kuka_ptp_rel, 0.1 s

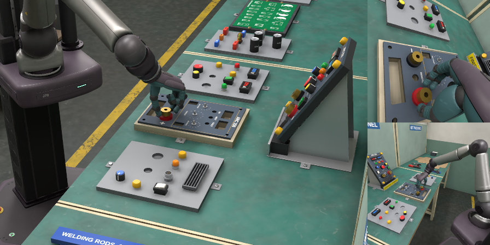R joints 10 32 22 89 29 58 -97, 524 169 52, 1 0 -100, -2 100 0, 33, tips 15 22 124, 24 71 125, 6 71 125, -10 40 66, -22 39 59. Torso joints 520. Base. Camera 1744 -600 870, -71 48 -51, 56 83 0

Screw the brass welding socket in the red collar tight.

PTP_REL {A1 -0.74, A2 2.17, A3 0.70, A4 -3.28, A5 -2.50, A6 4.65, A7 -2.94}
GRIP(24.0)
